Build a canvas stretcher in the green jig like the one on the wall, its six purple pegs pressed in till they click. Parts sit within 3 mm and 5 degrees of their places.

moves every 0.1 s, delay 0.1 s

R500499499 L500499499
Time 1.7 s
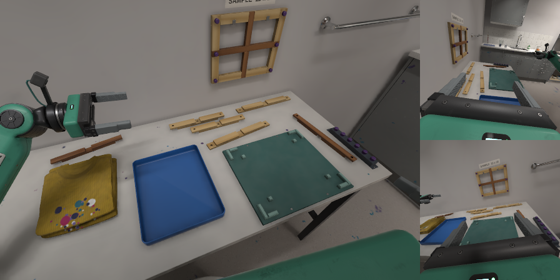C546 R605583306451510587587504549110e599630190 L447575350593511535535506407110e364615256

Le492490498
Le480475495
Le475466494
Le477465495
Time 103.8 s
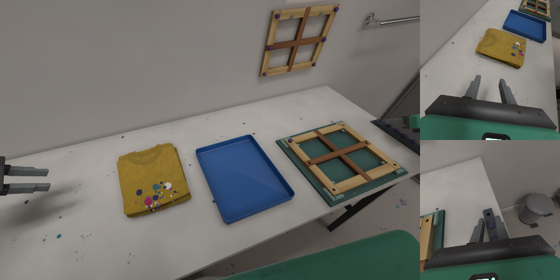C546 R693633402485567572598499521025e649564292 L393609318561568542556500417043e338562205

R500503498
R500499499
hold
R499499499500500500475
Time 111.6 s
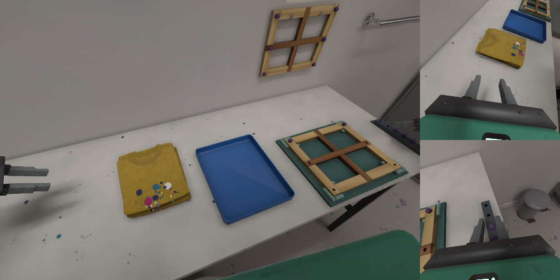C546 R695630394486570570598499522025e653562283 L393609318561568542556500417043e338562205

hold
R500499499
R500505498499500500500
R499512498
R499512498499501499500
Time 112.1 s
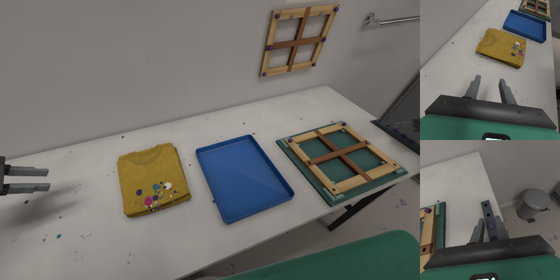C546 R695631394486571569598499521025e652562284 L393609318561568542556500417043e338562205

R499508499
R500503499500500500500
R500500499
R499499499
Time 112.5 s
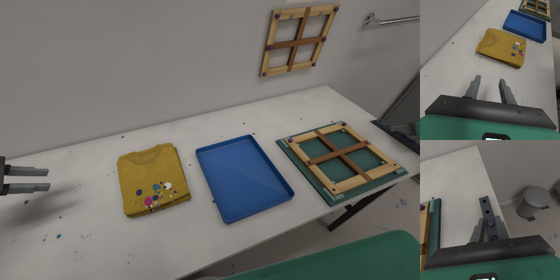C546 R695636393486571569598499521025e652563285 L393609318561568542556500417043e338562205

R499499499500500500475
hold
hold
hold
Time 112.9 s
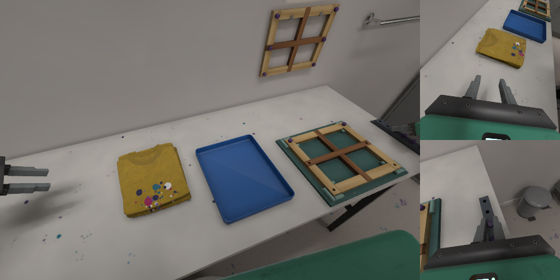C546 R695636394486571569598499521015e652564285 L393609318561568542556500417043e338562205

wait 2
R500488499
R499477499
R494469497
R487467494500499500500
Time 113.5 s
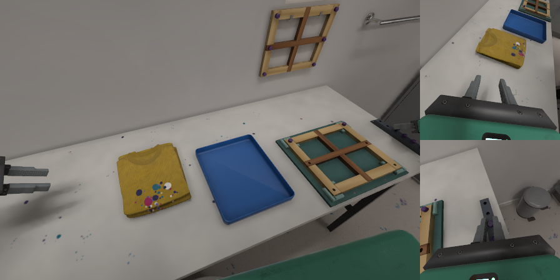C546 R695632393486572569598499521014e652562283 L393609318561568542556500417043e338562205

R471475487500497500500
R455486481500496500500
R448493478501495500500
R447497478501495500500
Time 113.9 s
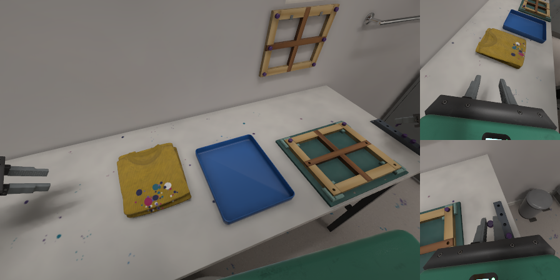C546 R683622389484572568597499524014e657559268 L393609318561568541556500417043e338562205

R447499478500495501500e503499470
R446499478499495501500e502500474
R446499478500496500500e502499477
R447500478500496500500
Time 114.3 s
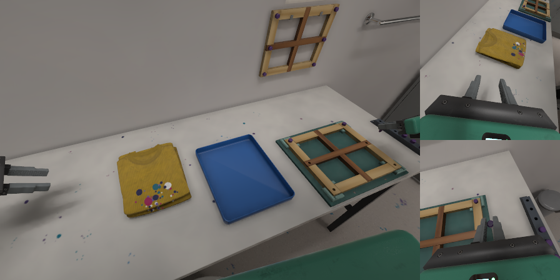C546 R660621380480571567595499530014e659559254 L393609318561568541556500417043e338562205

R447500478500495501500
R447500478500495501500
R448500478499495501500e500496490
R448499478500496500500e500498491
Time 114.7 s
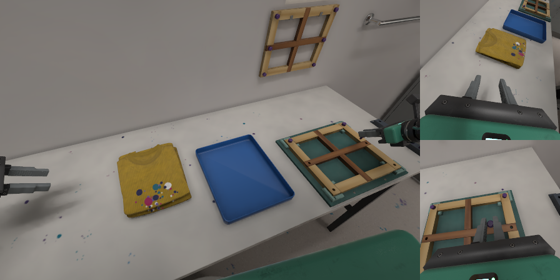C546 R637621371475571566593499536014e660556246 L393609318561568542556500417043e339562205

R448499478500496500500
R448499478500495500500
R448500479500495501500
R448500479500496501500
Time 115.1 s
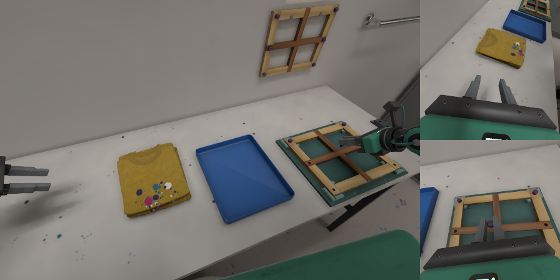C546 R614621362471571564591499542014e660554243 L393609318561568542556500417043e339562205

R452502480500497500500e500504508
R458504482500497500500e500506510
R471509488e501505510
R484513493
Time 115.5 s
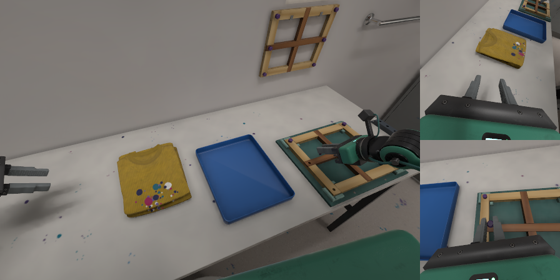C546 R593622354467571563588499547014e660555246 L393609318561568542556500417043e339562205

R494512497
R499508498
hold
hold
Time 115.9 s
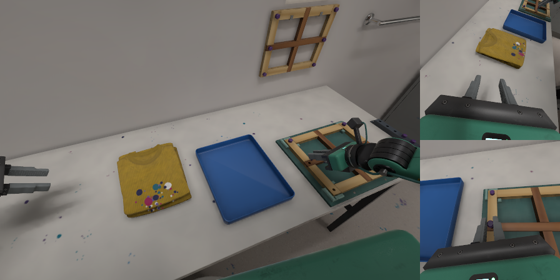C546 R588627352467571562588499548014e660556249 L393609318561568542556500417043e339562205

hold
hold
R501500500
hold
R501500500
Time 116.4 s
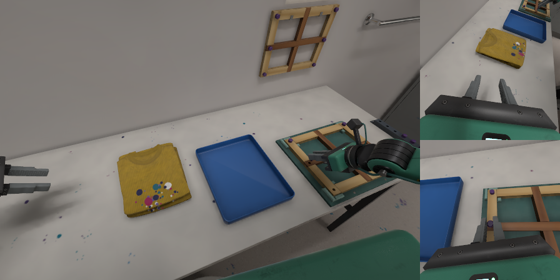C546 R589628352467571562588499548014e660556249 L393609318561568542556500417043e339562205

hold
hold
hold
R499503499
R499507499
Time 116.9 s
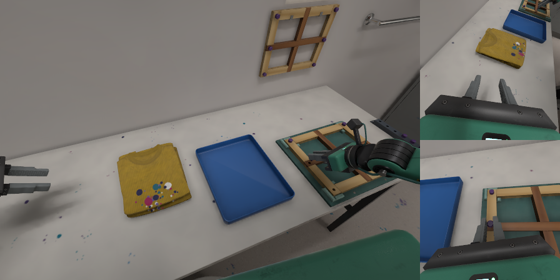C546 R589628353467571562588499548014e660556249 L393609318561568542556500417043e339562205

R500509499
R501508499
R501508499
R500509499
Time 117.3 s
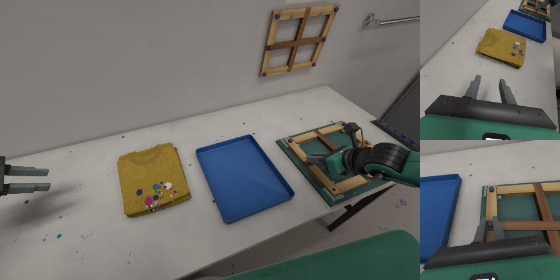C546 R588632353467571562588499548014e660557251 L393609318561568542556500417043e339562205

R500511499
R500512499
R501514499
R501516500
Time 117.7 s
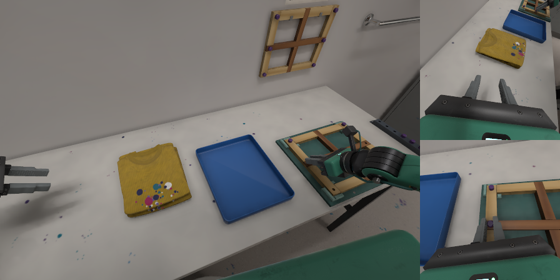C546 R588634353467570563588499548014e660557252 L393609318561568542556500417043e339562206

R501515500
R501511499
R501506499
R501501499
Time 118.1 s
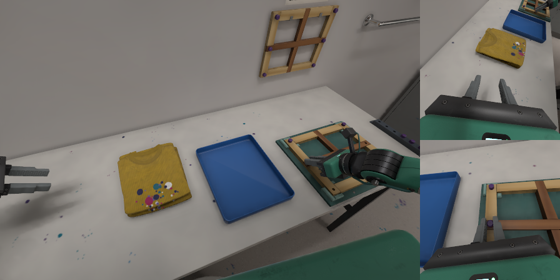C546 R589635353466569564588499548014e660557253 L394609319561568542556500417043e339562206

R501500499
hold
hold
hold
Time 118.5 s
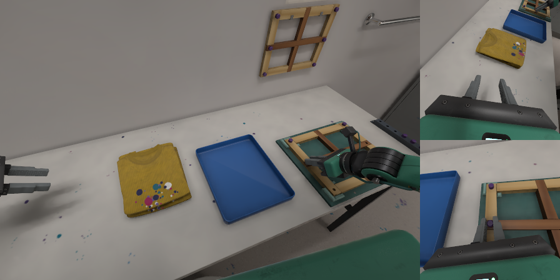C546 R588635352466571562588499548014e660557252 L393609318561568542556500417043e339562205

R500499499500500500511
R501498499
hold
hold
